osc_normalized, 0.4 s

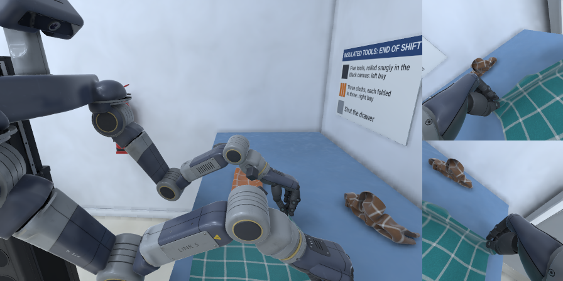R 630 -140 885, 18 7 -98, 98 1 19, 0, tips 15 40 126, 22 53 126, 3 49 126, -13 47 122, -27 49 109. L 624 97 885, 18 -7 -98, -98 -1 -18, 0, tips 16 -37 125, 21 -51 126, 4 -47 126, -13 -47 122, -28 -49 110. Base. Camera 454 -475 1282, -8 95 -30, 100 7 -4

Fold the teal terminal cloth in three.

[-0.186, -0.012, 0.051, -0.001, -0.159, 0.001, 1.00, 0.000, 0.000, 0.000, 0.000, 0.000, 0.000, 0.000, 0.000, 0.000, 0.000, 0.000, 0.000, 0.000, 0.000, 0.000, -0.182, -0.002, 0.056, 0.009, -0.160, 0.004, 1.00, 0.000, 0.000, 0.000, 0.000, 0.000, 0.000, 0.000, 0.000, 0.000, 0.000, 0.000, 0.000, 0.000, 0.000, 0.000, 0.000, 0.000, 0.000]
